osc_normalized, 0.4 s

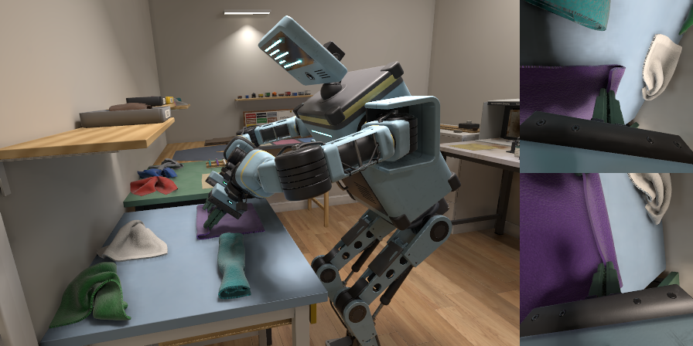R 577 -75 784, 64 21 -74, 76 0 65, 3. L 575 78 785, 65 -11 -75, 76 0 65, 2. Base. Camera 566 949 1162, -17 -95 -25, -98 19 -5

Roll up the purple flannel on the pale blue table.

[-0.003, -0.001, 0.003, 0.001, 0.001, 0.014, 0.91, -0.001, -0.001, 0.003, 0.000, 0.022, 0.003, 0.77, 0.000, 0.000, 0.000]
